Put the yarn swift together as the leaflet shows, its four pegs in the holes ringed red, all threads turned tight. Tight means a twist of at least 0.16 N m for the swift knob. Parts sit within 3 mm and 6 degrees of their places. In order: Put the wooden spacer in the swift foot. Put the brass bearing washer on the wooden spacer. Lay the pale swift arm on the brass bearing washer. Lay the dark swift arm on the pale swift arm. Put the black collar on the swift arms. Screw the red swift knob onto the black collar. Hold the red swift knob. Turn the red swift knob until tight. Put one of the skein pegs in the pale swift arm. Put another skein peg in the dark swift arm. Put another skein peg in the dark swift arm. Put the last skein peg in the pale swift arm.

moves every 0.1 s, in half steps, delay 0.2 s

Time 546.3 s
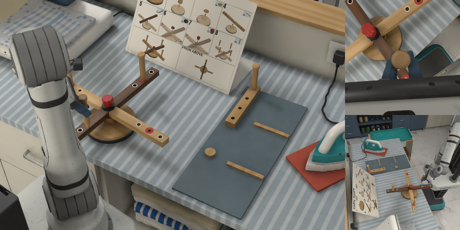C544 R435770533548586517534500406017e437659458

R479522493
hold
hold
hold
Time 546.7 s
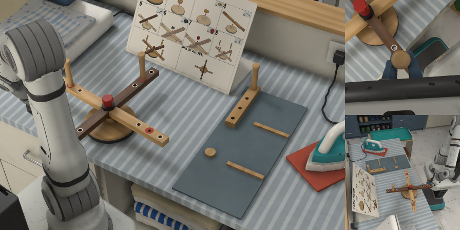C544 R425774529548586515530500405017e434659463

R501504502
R501508502
R501510502
R500512500
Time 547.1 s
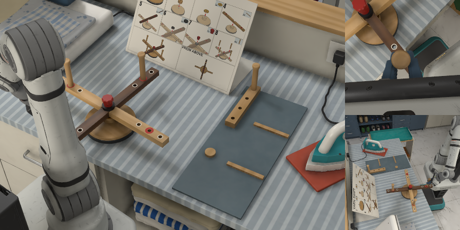C544 R425775529547587515530500405017e434659463

hold
hold
hold
R500508500
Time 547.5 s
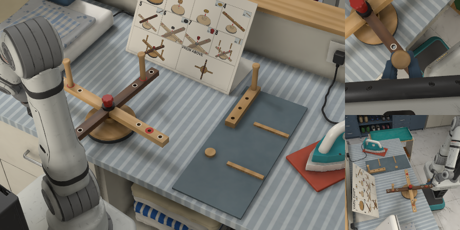C544 R425777529547587515530500405017e433660465

R500516500
R500520500
R500516500
R500508500
